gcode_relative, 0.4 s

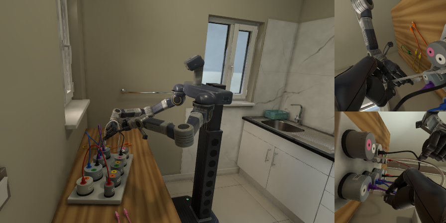R 647 -49 981, 69 47 -55, -49 86 13, 0, tips 15 36 125, 17 52 126, 7 44 67, -10 42 59, -22 40 54. L 561 4 1053, 83 -31 -47, 35 94 0, 0, tips 17 -39 108, 19 -54 109, 7 -45 62, -10 -43 56, -22 -42 51. Base. Camera 611 1181 1504, -29 -92 -26, -96 28 6

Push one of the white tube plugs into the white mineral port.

T1 G91 G1 X-0.6 Y-0.4 Z-3.6 A1.2 B-0.7 C0.0 S0.0
T2 G91 G1 X-0.6 Y-0.5 Z-0.7
